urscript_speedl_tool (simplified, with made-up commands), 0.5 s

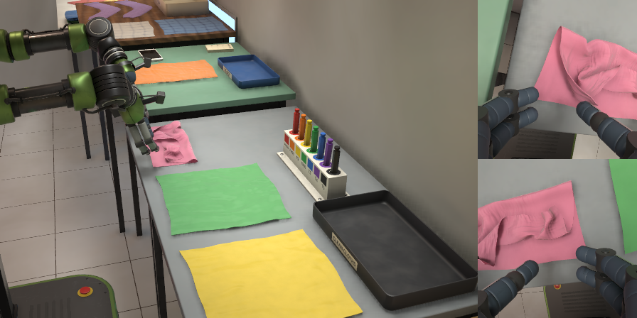R -218 570 1206, 27 92 29, 17 25 -95, 38, tips 0 -28 145, 12 27 147, -12 26 147. L -266 571 1394, 36 93 -6, 39 -21 -90, 38, tips 0 28 146, 12 -27 146, -12 -27 147. Base. Camera 634, 0 46 89, 100 0 0

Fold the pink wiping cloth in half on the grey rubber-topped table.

right: speedl(in_tool([0.011, 0.011, 0.018, -0.36, -0.32, 0.42]), a=5)
right: rq_move(179)
right: set_thumb([0.000, 0.000, 0.000])
right: set_index([0.000, 0.000, 0.000])
right: set_middle([0.000, 0.000, 0.000])
left: speedl(in_tool([0.009, -0.009, 0.018, 0.32, -0.30, -0.42]), a=5)
left: rq_move(177)
left: set_thumb([0.000, 0.000, 0.000])
left: set_index([0.000, 0.000, 0.000])
left: set_middle([0.000, 0.000, 0.000])
set_base([0.000, 0.000, 0.000])
